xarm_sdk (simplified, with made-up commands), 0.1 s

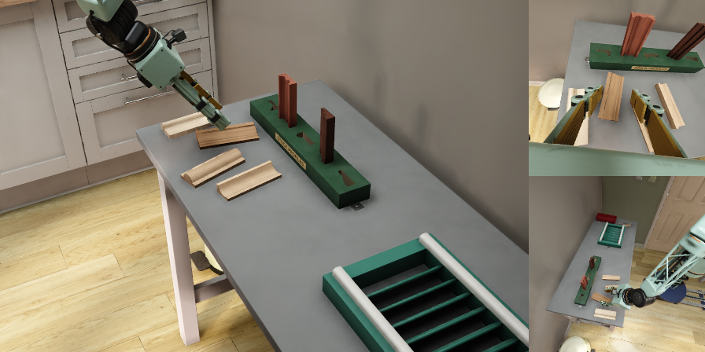R 793 566 85, 59 -16 -79, -17 -98 8, 73. Camera 268 -766 968, 35 72 -60, 89 -45 -2
arm.set_servo_cartesian([792.5, 566.3, 85.3, 174.6, -37.3, -6.5])
arm.set_gripper_position(351)

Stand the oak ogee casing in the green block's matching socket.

arm.set_servo_cartesian([784.1, 572.6, 71.3, 178.7, -29.5, -11.3])
